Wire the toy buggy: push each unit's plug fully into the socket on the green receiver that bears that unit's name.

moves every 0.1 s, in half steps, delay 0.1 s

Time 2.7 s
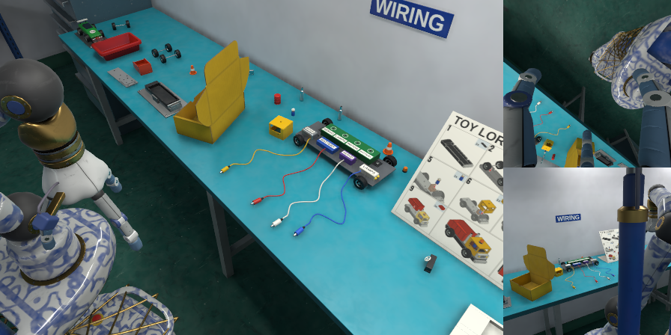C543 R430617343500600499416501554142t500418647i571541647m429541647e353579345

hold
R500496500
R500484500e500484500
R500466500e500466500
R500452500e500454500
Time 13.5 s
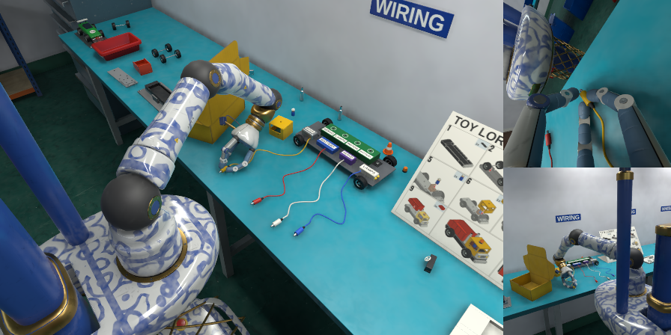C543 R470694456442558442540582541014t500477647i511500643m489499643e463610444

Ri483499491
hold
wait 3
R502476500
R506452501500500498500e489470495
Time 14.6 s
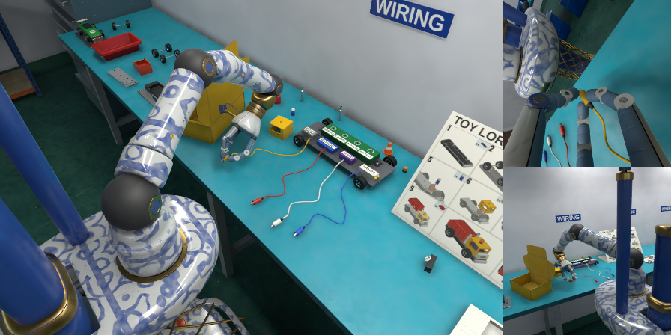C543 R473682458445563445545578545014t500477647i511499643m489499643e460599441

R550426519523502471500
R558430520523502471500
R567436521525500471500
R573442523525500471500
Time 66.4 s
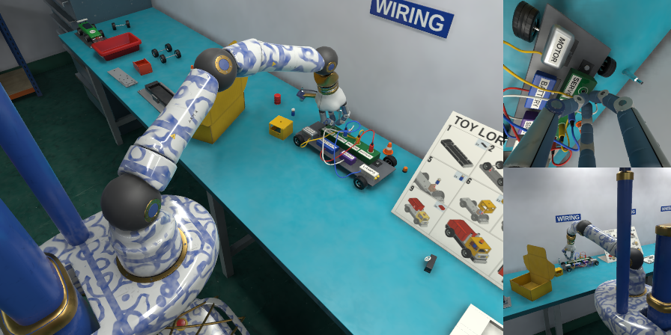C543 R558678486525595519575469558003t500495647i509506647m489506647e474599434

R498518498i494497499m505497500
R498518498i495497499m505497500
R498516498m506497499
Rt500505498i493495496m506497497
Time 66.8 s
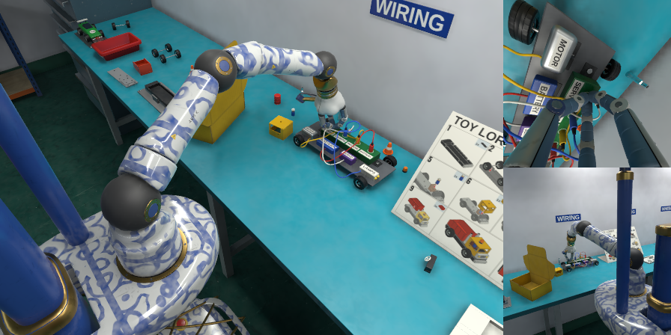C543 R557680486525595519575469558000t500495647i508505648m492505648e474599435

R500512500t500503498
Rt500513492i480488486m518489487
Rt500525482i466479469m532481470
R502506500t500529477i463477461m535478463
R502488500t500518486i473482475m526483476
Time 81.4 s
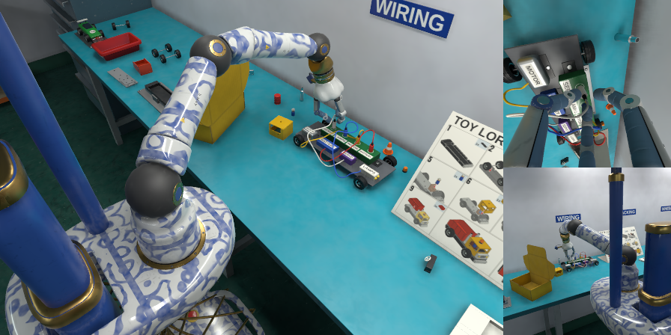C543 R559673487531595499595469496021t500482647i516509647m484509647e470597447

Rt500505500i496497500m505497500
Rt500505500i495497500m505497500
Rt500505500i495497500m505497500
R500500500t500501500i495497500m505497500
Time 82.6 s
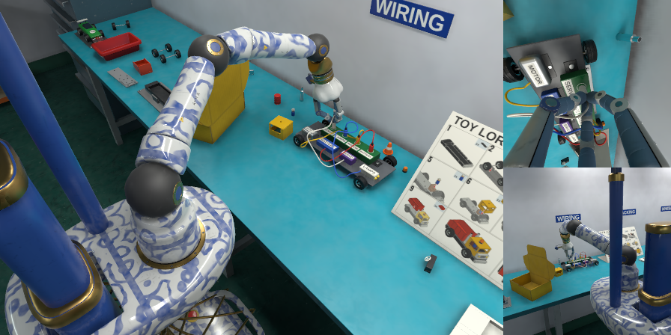C543 R558674487531595499595469497001t500491646i507503647m493504647e469597448

R498524500t500514493i481489487m521488486
R498526500t500515491i479488484m523487484
R498528498t500515491i478487484m524486483
hold
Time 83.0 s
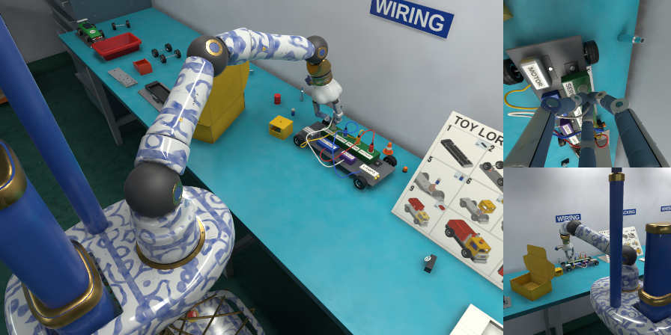C543 R557675487532595499595468496000t500493645i507505647m493505647e469597448

R500526500
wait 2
R502520500t500510494i482487486m519485485
R502514500t500498498i495495494m506493493
R502508500t500485501i511504499m489502498
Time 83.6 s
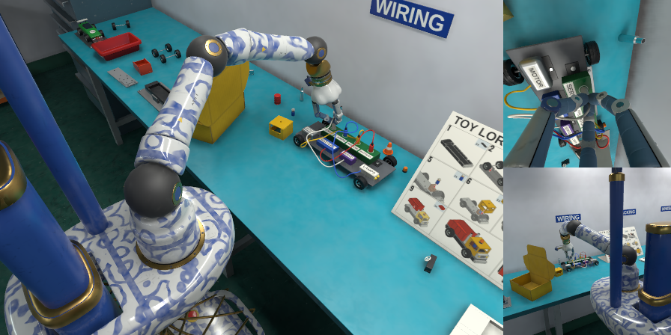C543 R557675487532595499595468497000t500493644i506506646m494507647e469597448

R500502500t500481503i517507501m484506500
R498496500t500480503i518508502m482507501
R500486498t500491501i510505501m490505501
R496468496500496498500t500498501i503502501
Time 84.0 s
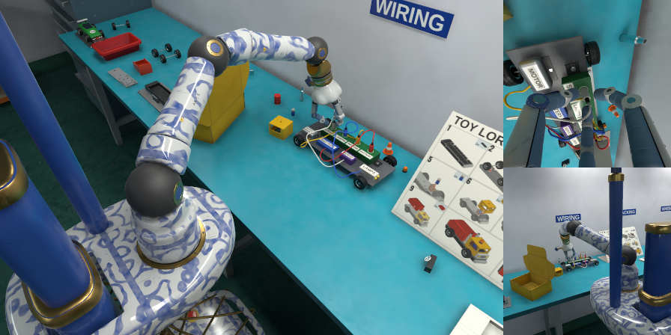C543 R557676487531595499595469497031t500475646i520511646m480511646e469597448

R487448493502488498500t500501500m500500501
R474430487502478496500
R466420477502470496500t500501500m501500500
R454414466501466494500
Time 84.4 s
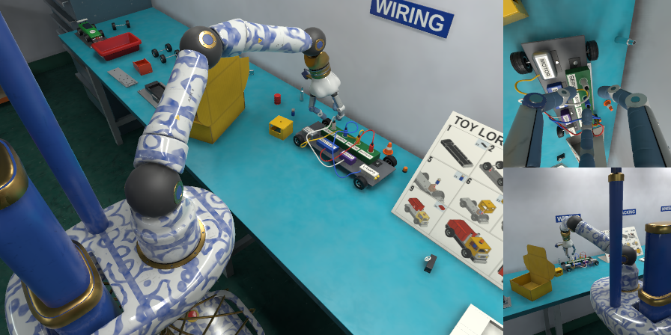C543 R555666486533594502594467504038t500473646i523513647m477513647e464589445

R445416455501462494500e439406436
R441424450501460494500
R438434446501460494500
R440446446501462494500
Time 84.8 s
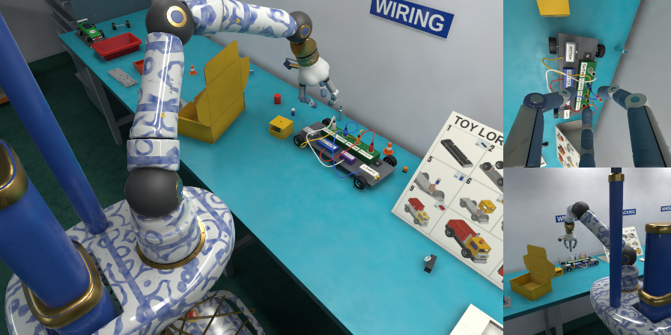C543 R544649478535593513588462528037t500474647i523513647m477513646e453569432

R445456449501462494500
R453466457500466496500
R464474463500474496500
R480486478500484498500
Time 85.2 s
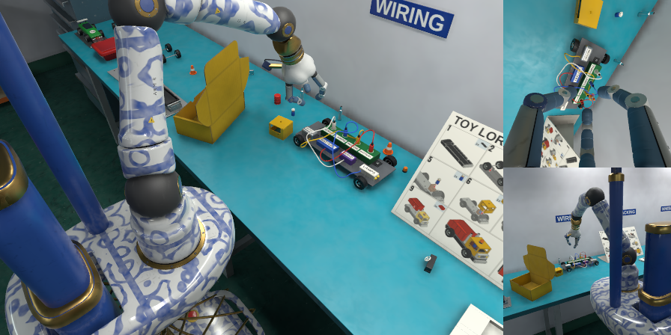C543 R532639468535591524576458550037t500474647i523513647m477513646e446554411

hold
hold
hold
R519506510498504502500t500503500i497498500m502499500
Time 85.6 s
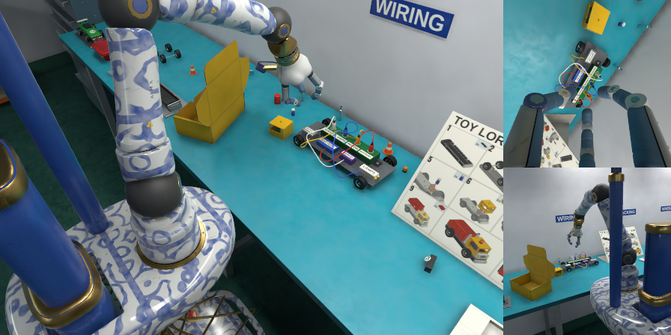C543 R530637465534590527571457555037t500474647i523513647m477513646e446552405

R540514522496508504500t500505500i495497500m504498500
R561530528495512507500t500505500m504498500
R569544527495512507500t500503499i495497498m504498499
R577558524495514509500t500511496i486492493m513492494e559562582
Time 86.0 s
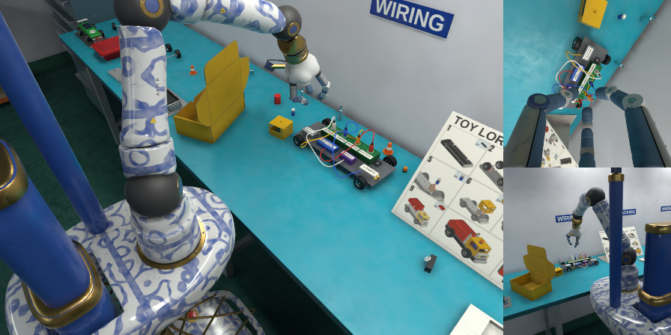C543 R539642469532592522576462552028t500479647i519511647m481511646e453559419

R579568524497514508500t500501500i499500500m501499500e566570578
R579576522497514506500t500498501i503502502
R572580519497512506500
R562582516
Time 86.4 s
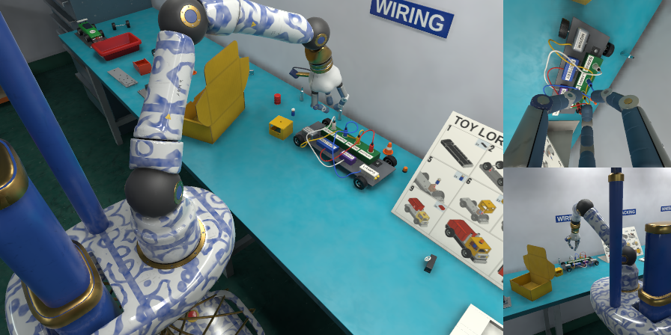C543 R553654473528595516582468546020t500482646i515509645m485509645e464571431

R552582515
R537570510
R525558507
R513544505
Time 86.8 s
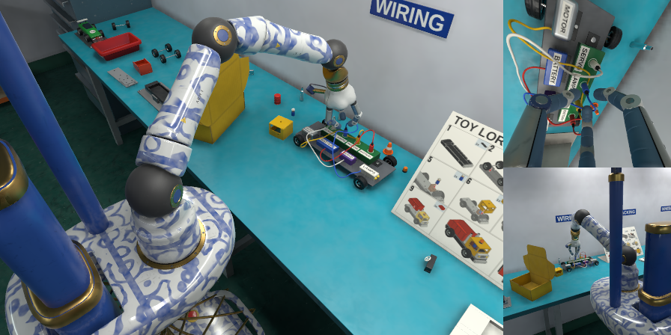C543 R564671476527595514585470544024t500480646i517510647m483510646e476584437

R508530503
R504516502
hold
R500500498500502500500
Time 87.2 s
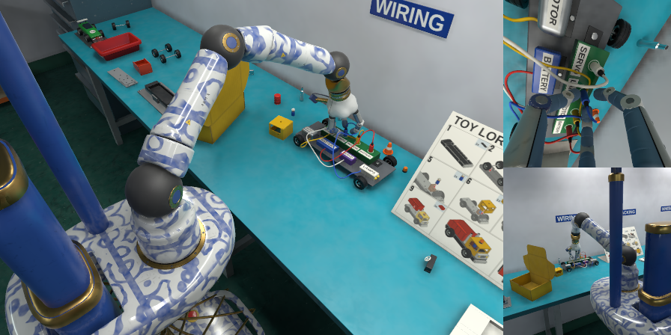C543 R566678477527595514584469544024t500480646i517510647m483510646e479588438

hold
hold
R498500500t500502500i498499500m502499500
Rt500504500i496498500m503498500
R498498500t500504500i496497500m504498500
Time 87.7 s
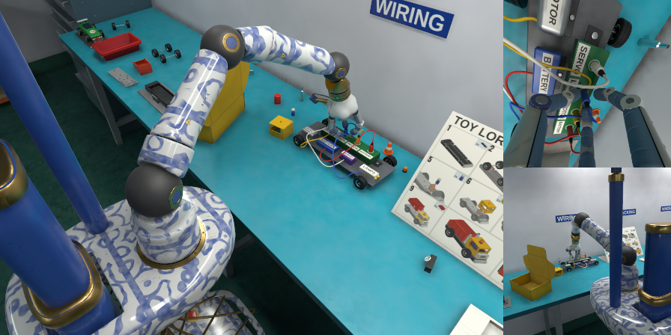C543 R566678477527595514585469544024t500480646i517510647m483510646e478588439

Rt500504500i496497500m504498500
Rt500504500i496497500m504498500
Rt500504500i495498500m504498500
R500500500t500499500i495498500m504498500
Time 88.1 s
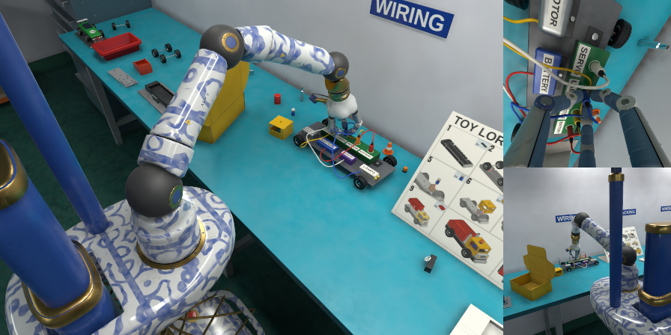C543 R565678477527595514585469544012t500486647i512506647m488507647e478587439

Rt500501500i499500500m500499500
Rt500511495i486492492m513492492
Rt500522489i475486481m525486482
Rt500527482i468482471m532481472
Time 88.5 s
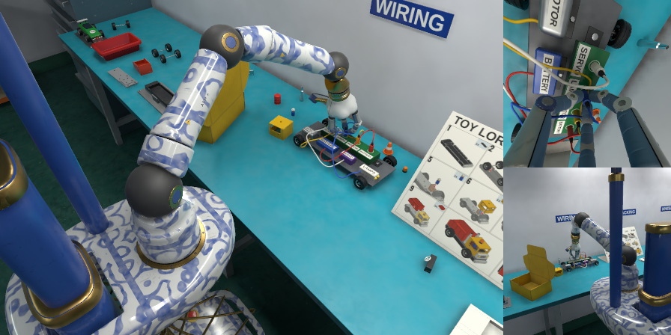C543 R565678477527595514585469544009t500486647i510505647m489507647e478587439

R502498500
R502494502t500526483i469482472m531482473
R502492502
R502492500
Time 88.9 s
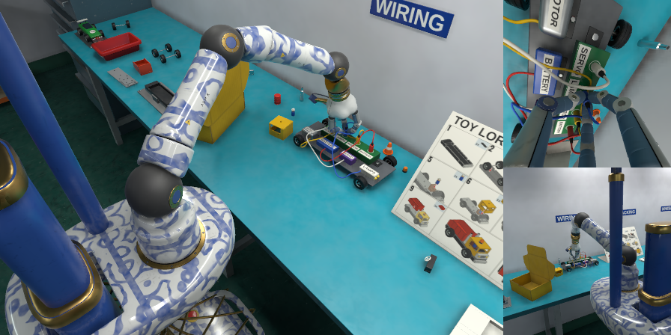C543 R565678477527595514585470544006t500488646i508505646m490506646e478588439

hold
R502492500
hold
hold
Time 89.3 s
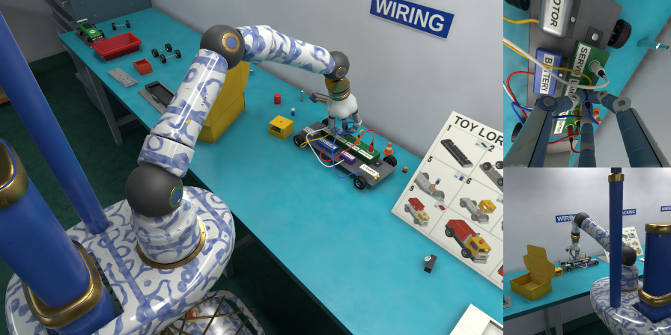C543 R565678477527595514585470544006t500488646i508505646m490506646e478588438

R500490500
R500488500
R502486500
hold
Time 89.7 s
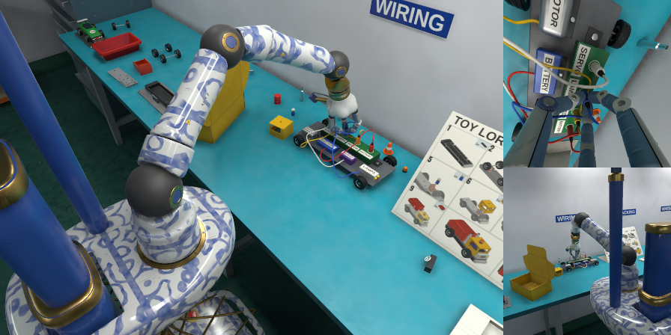C543 R565677477527595514585470544006t500488646i508505646m490506646e478587438

hold
hold
R500500504
R505500508
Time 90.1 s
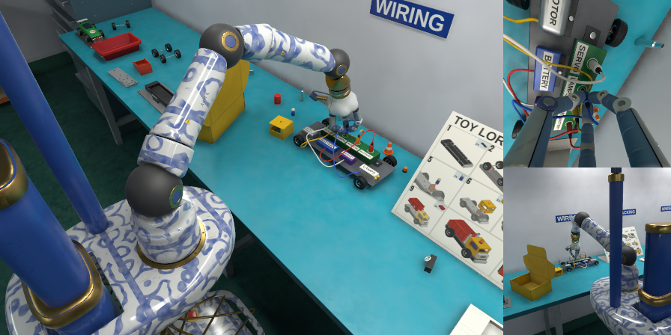C543 R566676477527595514585469544006t500489646i508505646m490507646e478587438

R511502511
R515502511
R515500511
R515500511
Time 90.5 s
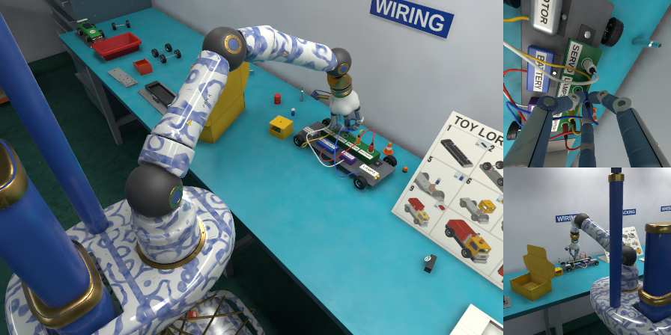C543 R568676479527595514585470544006t500489646i508505646m490507646e480589439

R511500509
R507500505
R500496500
R493496495
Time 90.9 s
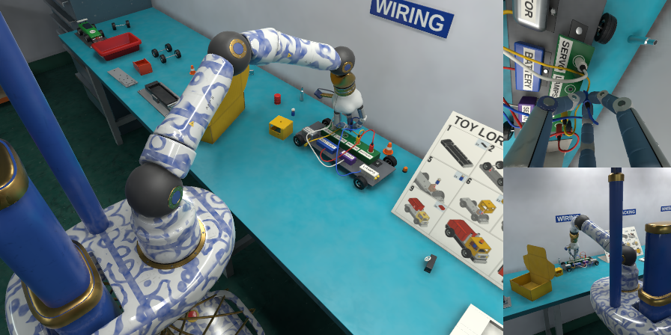C543 R570676480527595514585470544006t500489646i508505646m490507646e482592439

R489496489498500504500
R485496488495500509500
R487498487493500511500
R489500489493500509500
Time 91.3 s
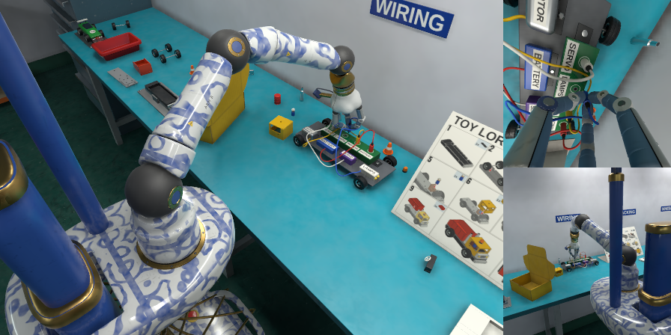C543 R568676479524596513585473544006t500489646i508505646m490507646e481590439

R491500491e498504504
R493500495498500502500e496502504
Re498502502
hold
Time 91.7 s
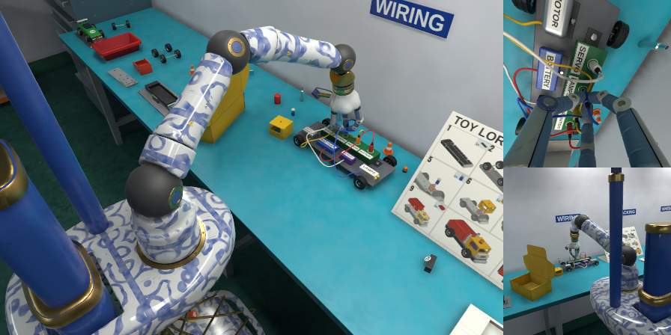C543 R566676477520597510587478545006t500489646i508505646m490507646e481591439

hold
hold
R496500496507500493500
R493500495514500484500
R491500493518500480500
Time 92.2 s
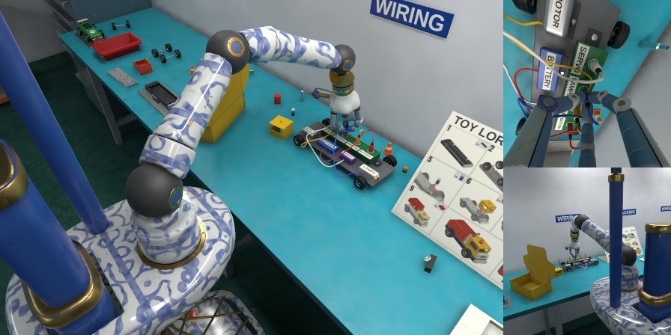C543 R565676477522597511586476544006t500489646i508505646m490507646e480590439

R493504493514500480500
R496506496509500487500
R498506498
R500506500498500502500
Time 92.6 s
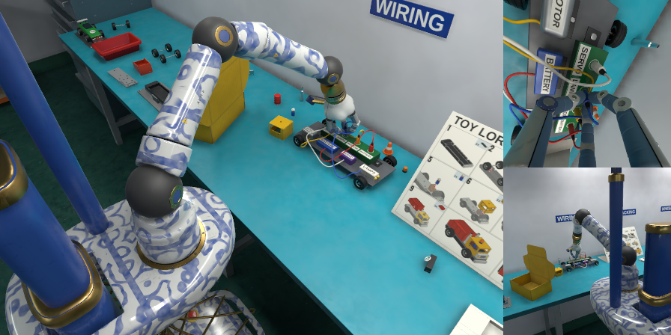C543 R564676476534592521582461541006t500489646i508505646m490507646e475582436

R502506502
R502506502496500504500
R500508500496500504500
R500510500496500504500
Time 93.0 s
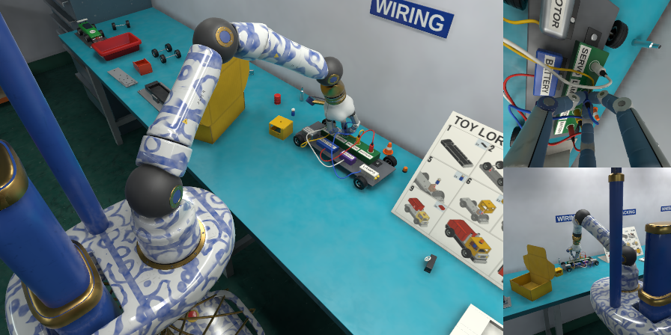C543 R564677476532593520583462542006t500489646i508505646m490507646e476583437

R502510500496500504500
hold
hold
R500508500
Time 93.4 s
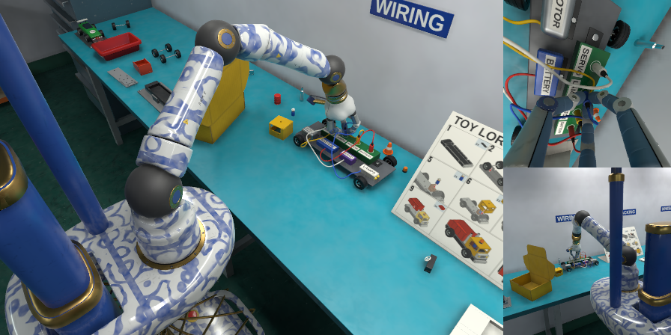C543 R565678476530594518583465542006t500489645i508506646m490507646e477585437

hold
Rt500528481i467480469m533480470
R504508504495500507500t500529479i465479465m535479467
R507510505489500513500t500530479m535478466
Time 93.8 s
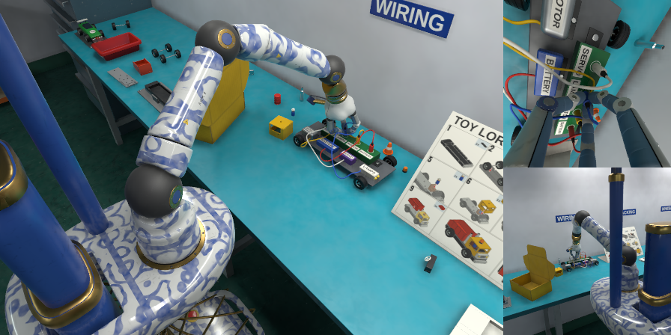C543 R564678476530594518584465543006t500489645i508506646m490507645e477586438

R507510505488500517500
R504510502489500515500
R502514500493500509500
R500516500
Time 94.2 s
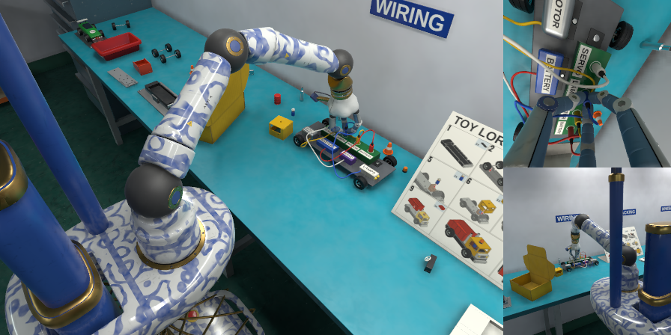C543 R565678477521597511586476544006t500489645i508506646m490507645e481590439

R500516498498500502500
R500518498
hold
R498518498
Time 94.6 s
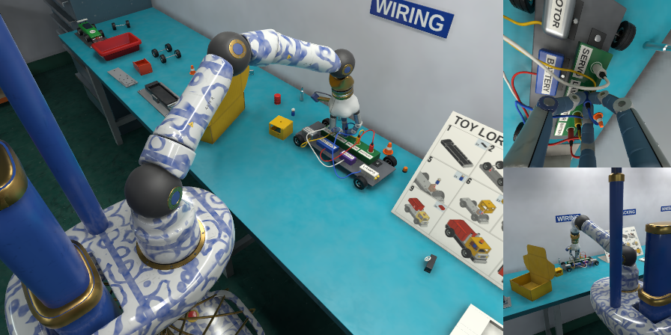C543 R565679477520597510587478545006t500490645i508506646m490507645e482592439

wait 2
R500514498t500525482i468479469m532479470
R500508500t500510492i484489486m516488487
R498504500t500491500i506502498m495501499
R498500498t500484502i515507501m487506501
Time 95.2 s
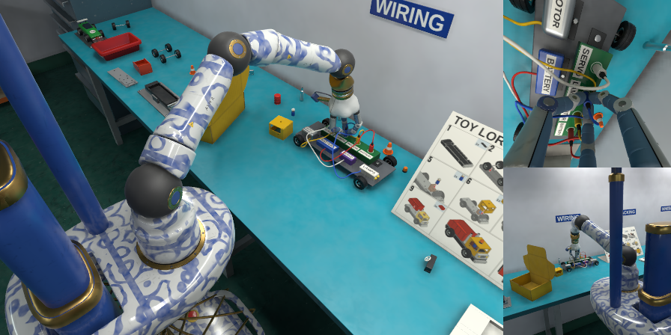C543 R565679477520598510587478545007t500489645i508506645m490507645e482592439

R498496498t500483503i516508502m485507502
R500488500t500491502
R498472498502498498500i504502501
R491452493502496498500t500501500m497501501
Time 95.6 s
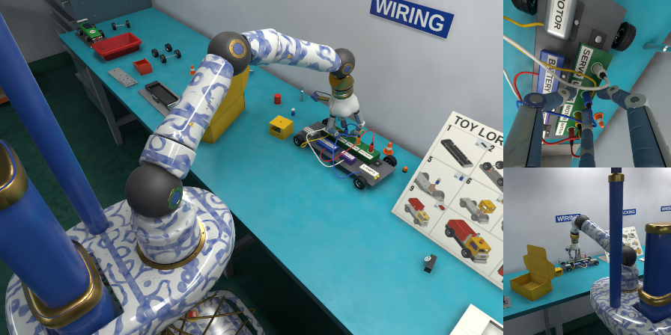C543 R565678477519598509587479545038t500472647i523513646m477513646e482591439

R480432484504494496500i499499500m500500501e464448486
R469422477505492493500m502499500
R456418466507492491500
R447418457505490491500
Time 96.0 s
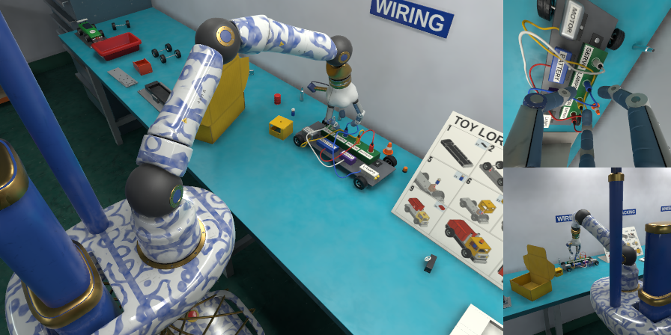C543 R561666474522597513584474548039t500473647i524513647m475514647e475581435

R439422450505490489500
R434428446505490489500
R434440444507490491500
R440454448505490491500
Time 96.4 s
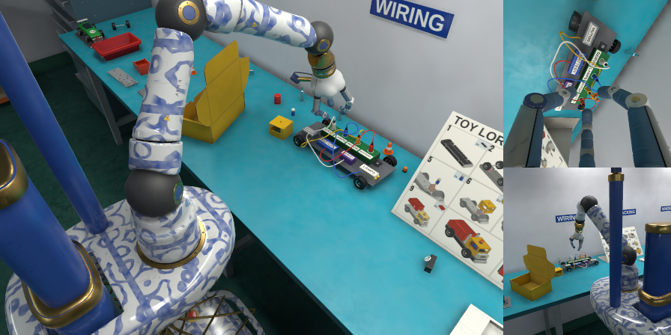C543 R549649465529594520578465552038t500473647i523513647m477513647e461562422

R451466457505492491500
R461476468503494494500
R478488482502496498500e483486468
hold
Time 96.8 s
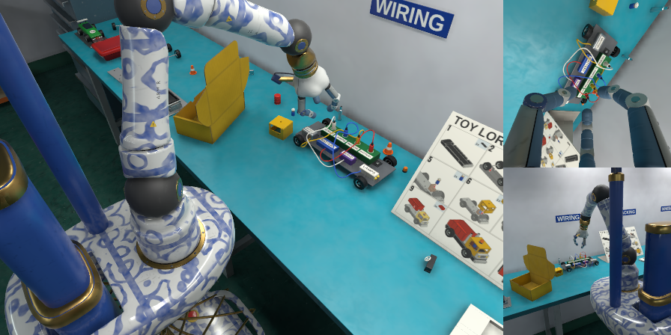C543 R539641456533591526572458555038t500473647i523513647m477513647e452552404

R500500500
R500500498498500500500
hold
hold
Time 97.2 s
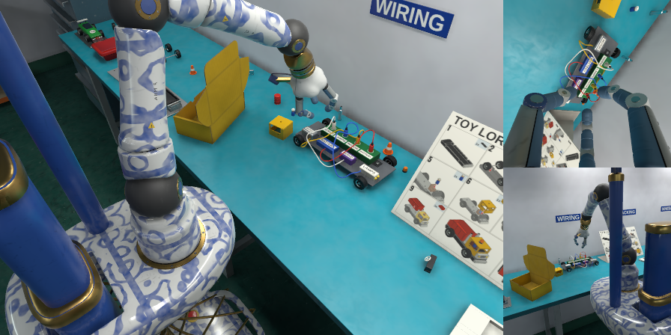C543 R537641455533591526571458556038t500473647i523513647m477513647e451551403

hold
hold
hold
hold
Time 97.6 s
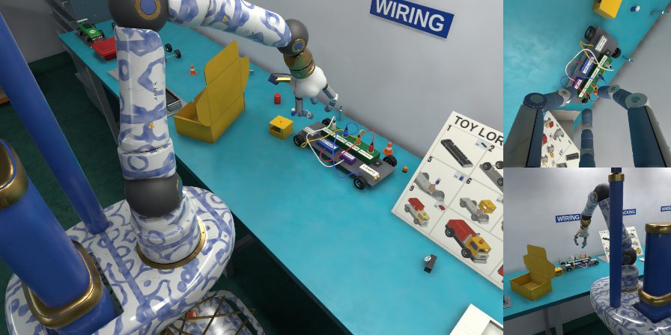C543 R537641455533591526572458556038t500473647i523513647m477513647e451551403

hold
hold
hold
hold
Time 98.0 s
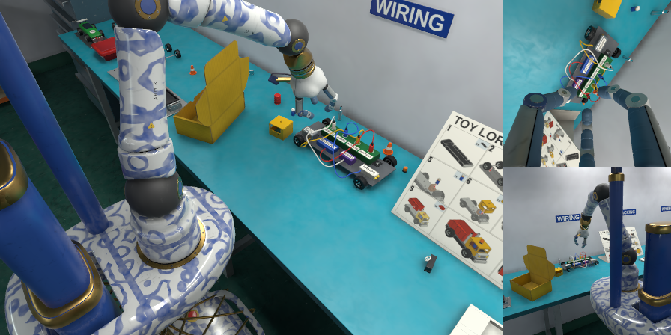C543 R537641455533591526572458556038t500473647i523513647m477513647e451551403

done
